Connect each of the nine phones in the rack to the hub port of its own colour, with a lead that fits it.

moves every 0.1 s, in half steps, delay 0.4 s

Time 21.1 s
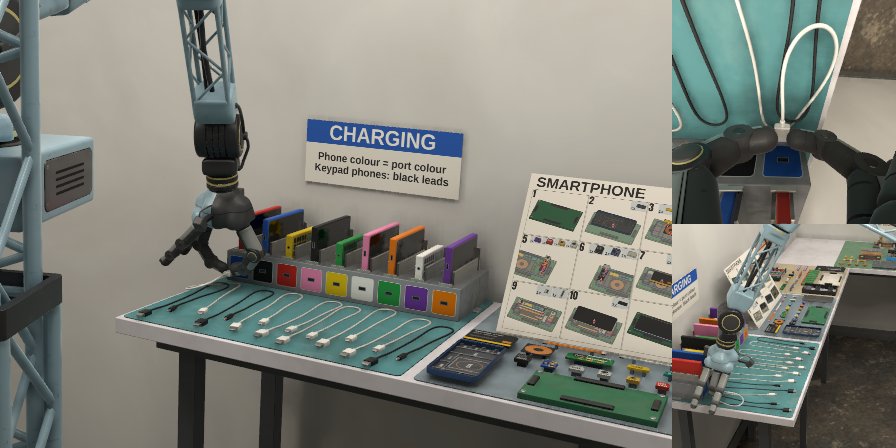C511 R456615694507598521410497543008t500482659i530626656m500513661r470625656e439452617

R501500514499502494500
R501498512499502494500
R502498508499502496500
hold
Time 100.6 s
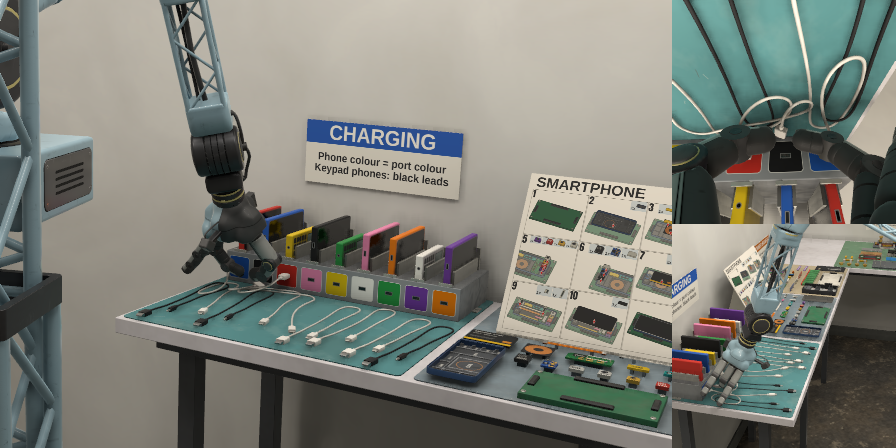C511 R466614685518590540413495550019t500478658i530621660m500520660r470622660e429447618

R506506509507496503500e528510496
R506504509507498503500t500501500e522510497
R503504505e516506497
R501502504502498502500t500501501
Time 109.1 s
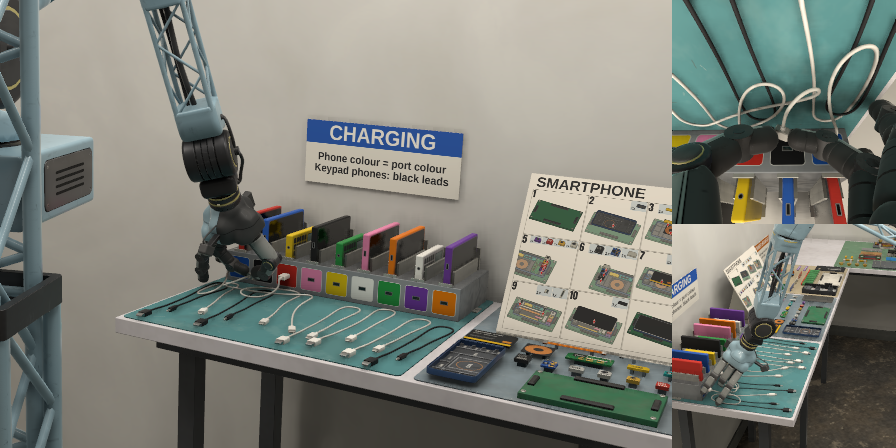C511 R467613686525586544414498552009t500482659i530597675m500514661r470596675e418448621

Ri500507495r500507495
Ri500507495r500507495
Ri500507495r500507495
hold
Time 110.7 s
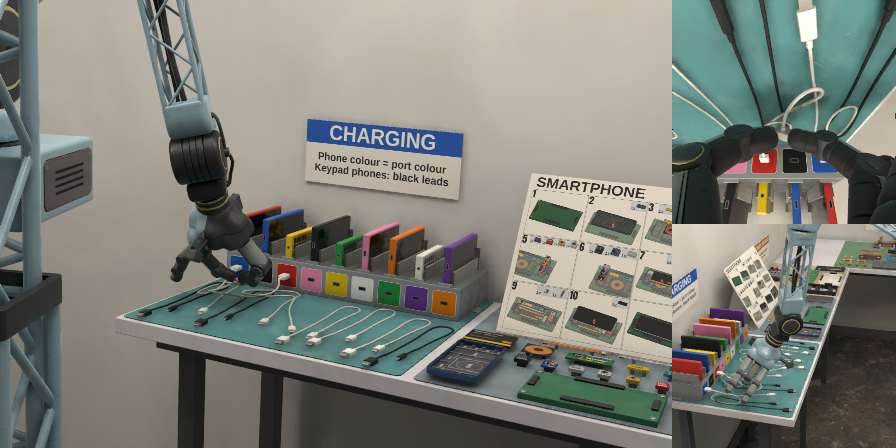C511 R465612662519586548410496543009t500482659i530616663m500514661r470615664e422442616

R516524509
R503512505
Ri500505496r500506495
Ri500507495
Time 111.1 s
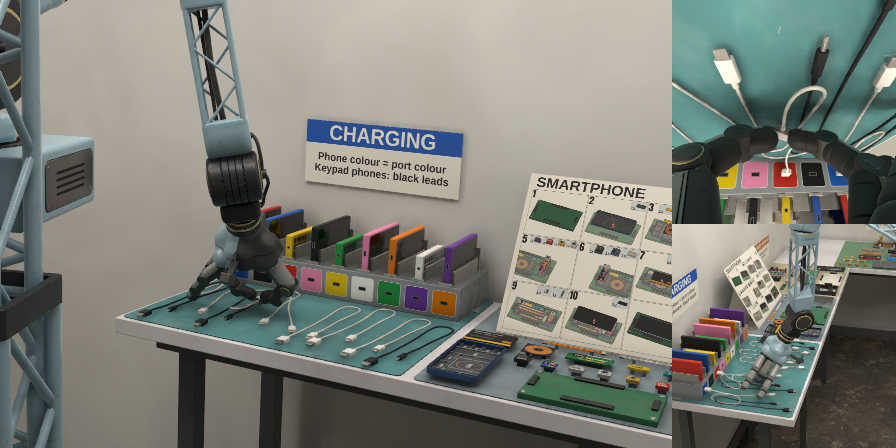C511 R475618657512585551406493534009t500482659i530616663m500514661r470615664e439448614

Ri500507495
Rt500504498i500503497m500494497r500501499
Rt500501499i500497502m500498499r500499501
Rt500499500i500495504m500501500r500497502
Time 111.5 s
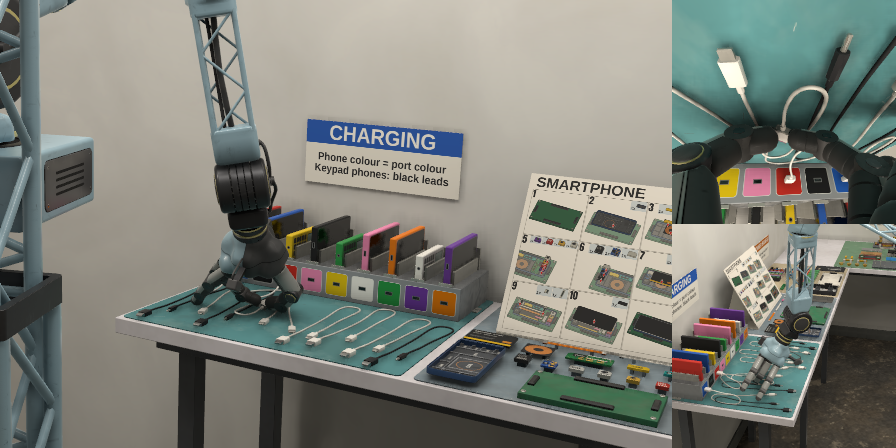C511 R476620657511586551406492534009t500482659i530621660m500514661r470619661e440449614

Rr500498502
Rt500498500m500502500
Ri500499501
Rt500496500m500504500
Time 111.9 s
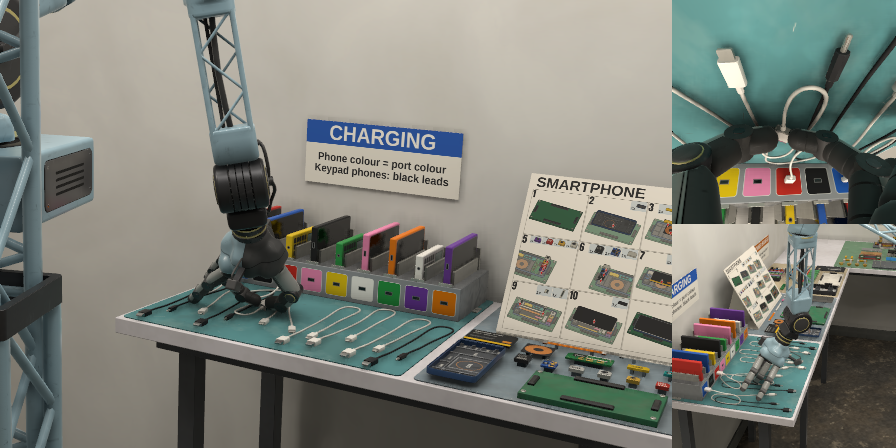C511 R476620657512586550406493534009t500482659i530621659m500514661r470620660e439449615

Ri500500499m500505500r500502499
Ri500502498m500504499r500504497
Rt500499499i500503498r500504497
Ri500503498r500503497
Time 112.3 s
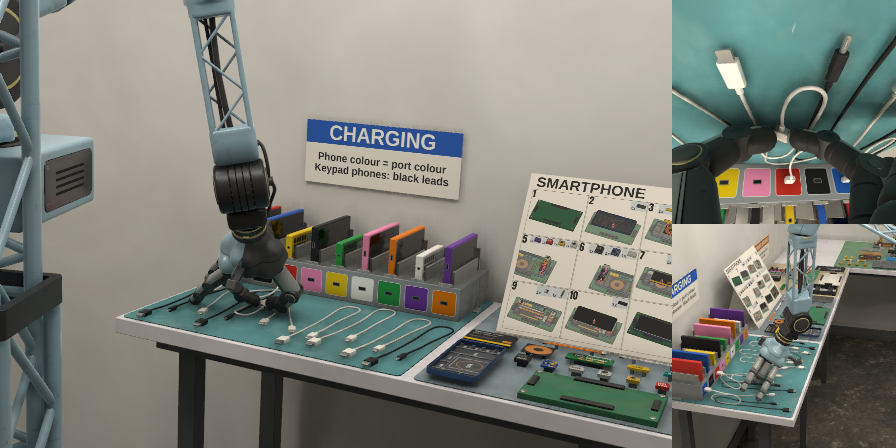C511 R476620657512586550406493534013t500480659i530621660m500516661r470619661e440449615

Ri500502499
Rr500502499
R500500500498498500500i500502498
R500502500496498503500i500501499
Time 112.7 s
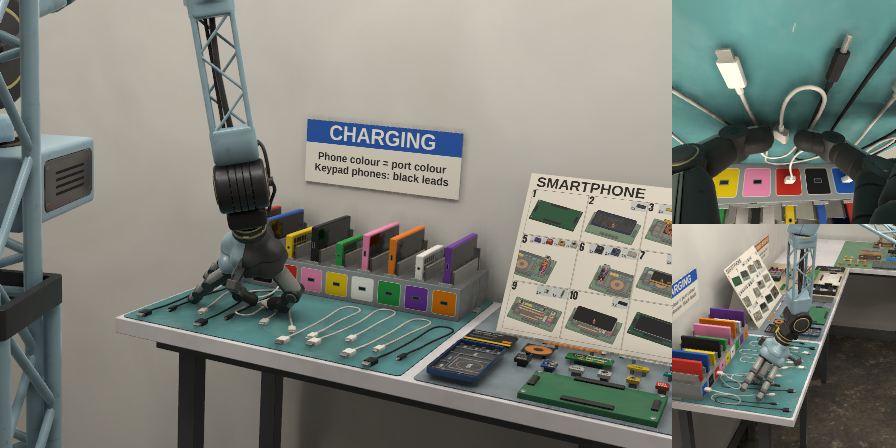C511 R476620657512586550406493534019t500478658i530625657m500520660r470623658e439449615

R500502502493498506500
R499502504491496506500
R498502502489496506500
R498502502489496506500
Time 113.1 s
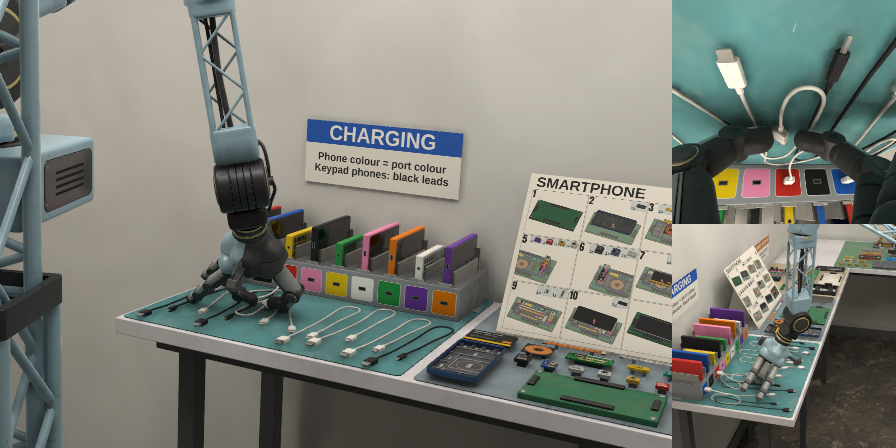C511 R475620657511586549406493533019t500478658i530625657m500520660r470625657e441449614

R500502502491496506500
R500502502495498505500
R500502502496498503500t500500501
hold
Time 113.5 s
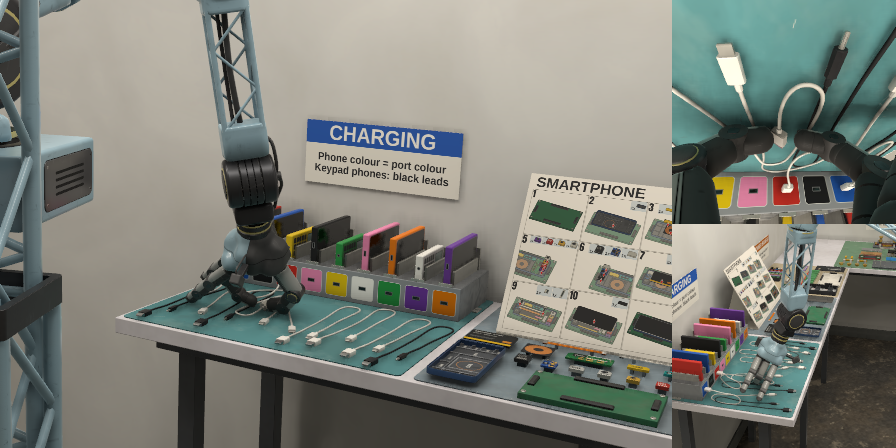C511 R475621658506590543406491532019t500478657i530625657m500520660r470625657e448447610

Rt500500501
hold
hold
R498498502499502506500
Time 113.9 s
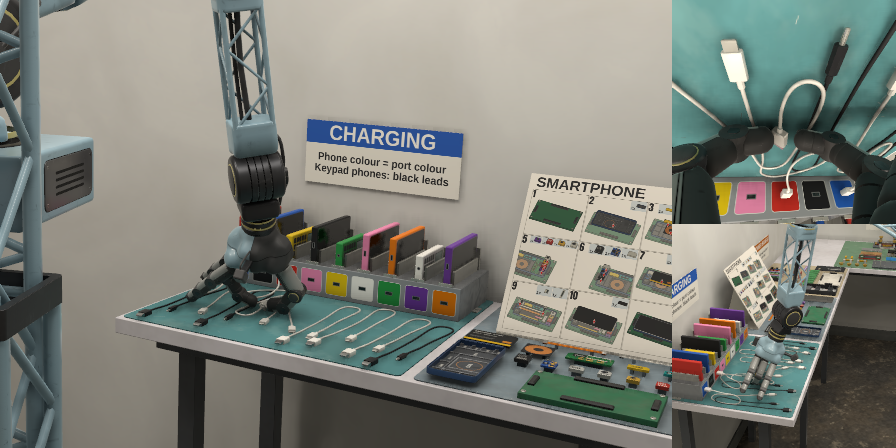C511 R475621658504592540405490530019t500478657i530625657m500520660r470625657e452447607

R500496502500504510500t500502499i500498502m500495498r500498501
R506496499501504512500t500507497i500495505m500488495r500495505
R506496499503504514500t500511495i500493506m500483491r500493506
R506496499502506512500t500499501i500502498m500502502r500502498
R506496499502504510500t500499501i500504496
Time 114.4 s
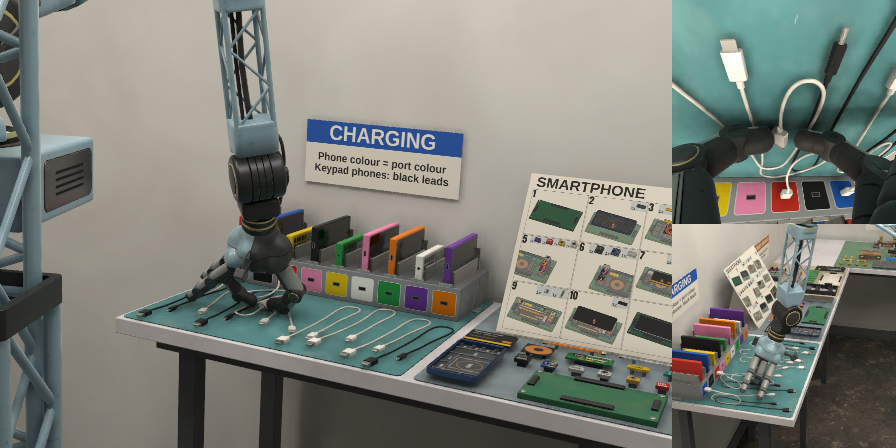C511 R475620658502592540406488532019t500478658i530625657m500520660r470624657e457446604

R502498500501502506500t500499501m500504503
Rr500503498
R500500500500500502500m500501500
hold
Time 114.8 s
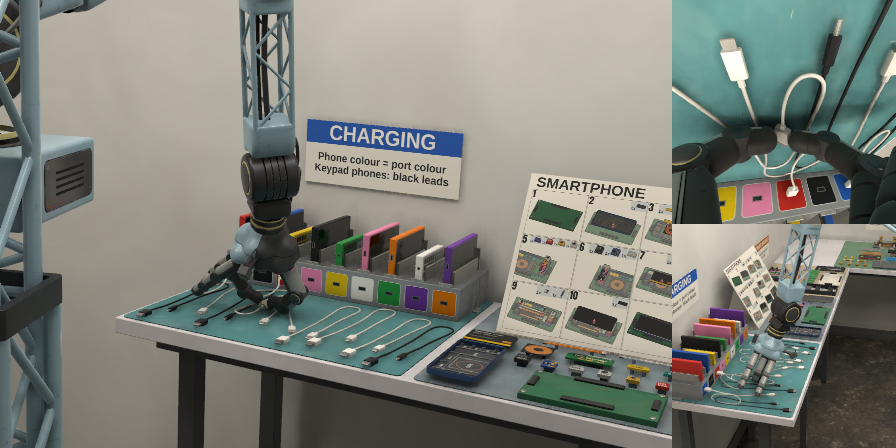C511 R476620658496591541408480535010t500481657i530621660m500515658r470621660e470448594

hold
hold
hold
hold
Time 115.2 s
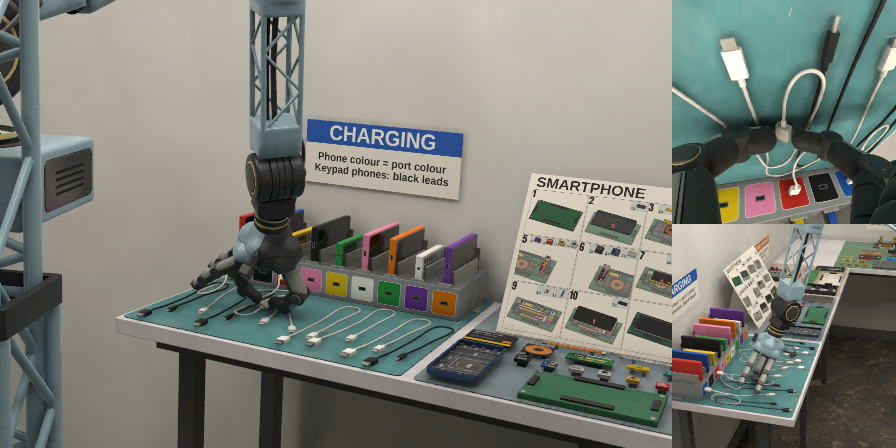C511 R476620658494591541409478535014t500480658i530624657m500518660r470625656e473448592

R498500498
R497502496
R497502496
hold
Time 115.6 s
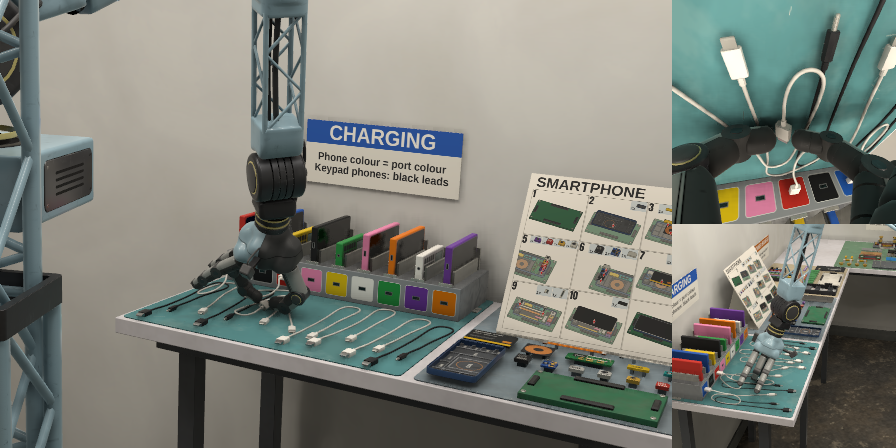C511 R476620658494591541409478535014t500480658i530624657m500518660r470625657e474448592

R498500498
hold
hold
hold
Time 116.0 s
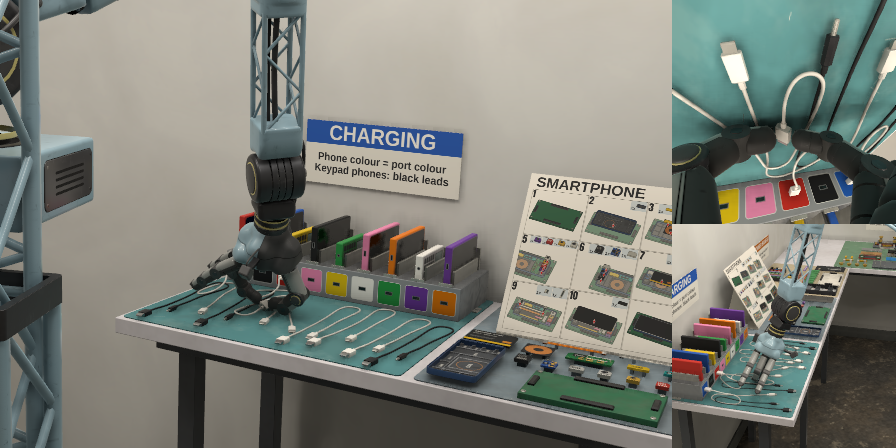C511 R476620658494591541409478535014t500480658i530624657m500518660r470625657e473448593

Rt500504500m500497500
Rt500505500m500495500
Rt500505500
Rt500504500m500495500
Rt500501499i500499501m500496498
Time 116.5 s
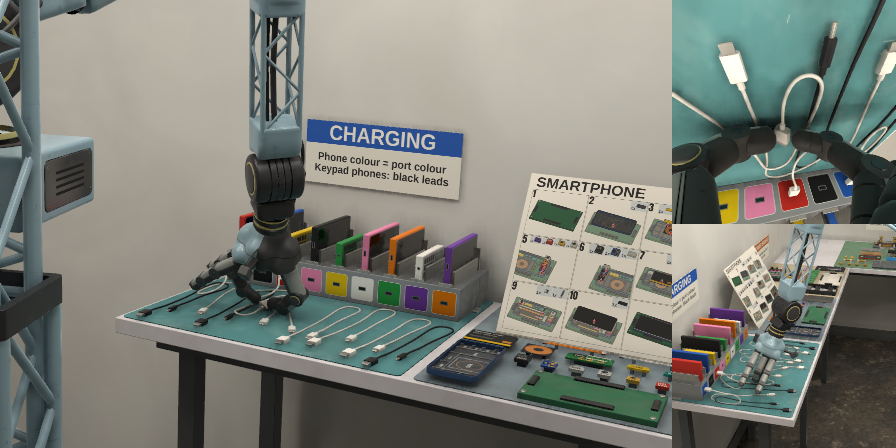C511 R476620657494591541409478535014t500481658i530624657m500517660r470625657e472448593

Rt500503498i500495504m500493496r500497503
Rt500505496i500493506m500490494r500492507
Ri500492506
Ri500492506r500491507
